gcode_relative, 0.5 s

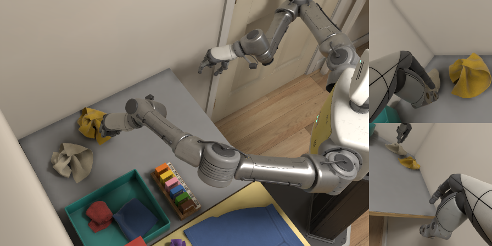R 572 -184 118, 29 10 -95, 90 31 31, 34, tips 13 16 134, 16 85 136, 7 47 81, -11 43 71. L 846 197 120, 22 5 -97, -94 -24 -23, 0, tips 17 -38 134, 17 -61 135, 7 -47 80, -11 -43 72. Base. Camera 452 919 1504, 9 -52 -85, -96 -26 6

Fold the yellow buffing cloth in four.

T1 G91 G1 X0.1 Y-0.3 Z-0.1 A0.0 B0.0 C0.0 S34.1
T2 G91 G1 X25.6 Y-49.5 Z-20.7 A1.3 B-2.3 C-6.0 S0.0
T2 M100 (thumb) 0.6 0.1 2.0
T2 M100 (index) 0.4 -1.9 2.2
T2 M100 (middle) 0.7 0.2 0.9
T2 M100 (ring) 0.0 -0.2 -0.8
